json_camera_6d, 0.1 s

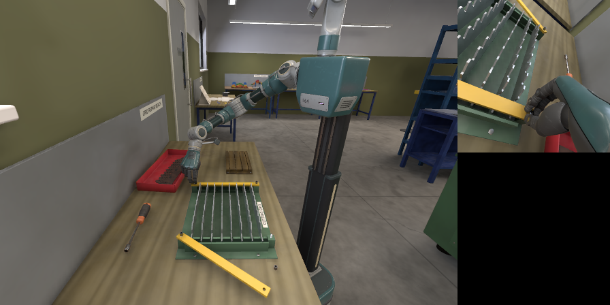R -160 130 980, -4 92 40, -17 38 -91, 0, tips 16 39 124, 24 54 125, 6 52 125, -10 40 59, -21 40 54. Base. Camera 553, 2 -93 -38
{"arm": {"position": [-0.160, 0.130, 0.980], "rotation": [0.985, 0.099, -0.143, -0.170, 0.384, -0.908], "gripper": 0.000, "thumb": [0.016, 0.039, 0.124], "index": [0.024, 0.054, 0.125], "middle": [0.006, 0.052, 0.125], "ring": [-0.010, 0.040, 0.059], "little": [-0.021, 0.040, 0.054]}, "base": [0.000, 0.000, 0.000]}

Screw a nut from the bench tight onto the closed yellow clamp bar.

{"arm": {"position": [-0.159, 0.130, 0.978], "rotation": [0.880, 0.211, -0.426, -0.474, 0.331, -0.816], "gripper": 0.000, "thumb": [0.015, 0.052, 0.119], "index": [0.022, 0.048, 0.123], "middle": [0.005, 0.046, 0.122], "ring": [-0.010, 0.041, 0.057], "little": [-0.021, 0.040, 0.053]}, "base": [0.000, 0.000, 0.000]}
